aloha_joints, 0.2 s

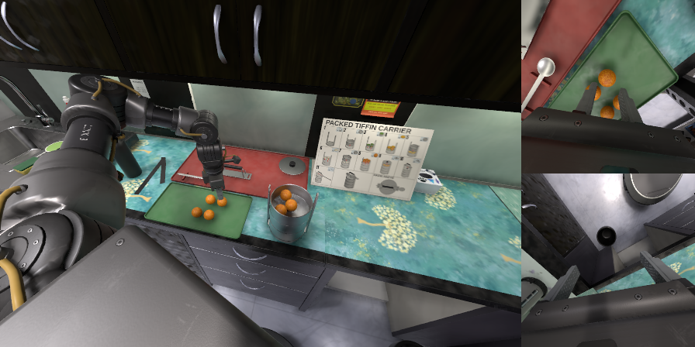R joints -4 133 -6 119 -58 31 128, 355 -523 328, 0 0 -100, 0 100 0, 110. L joints 103 60 -125 110 -66 -2 -84, 438 440 87, 0 0 -100, -66 -75 0, 39. Torso joints 795. Base. Head 33 44. Camera 119 45 655, 61 39 -70, 54 -84 0
[1.802, 1.055, -2.189, 1.925, -1.146, -0.033, -1.460, 0.35, -0.073, 2.318, -0.101, 2.079, -1.005, 0.548, 2.231, 1.00, 0.795, 0.000, 0.000, 0.000, 0.570, 0.768]

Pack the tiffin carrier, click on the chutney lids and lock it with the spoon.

[1.793, 1.061, -2.192, 1.916, -1.137, -0.040, -1.476, 0.35, -0.075, 2.317, -0.101, 2.078, -1.004, 0.547, 2.231, 1.00, 0.795, 0.000, 0.000, 0.000, 0.570, 0.768]
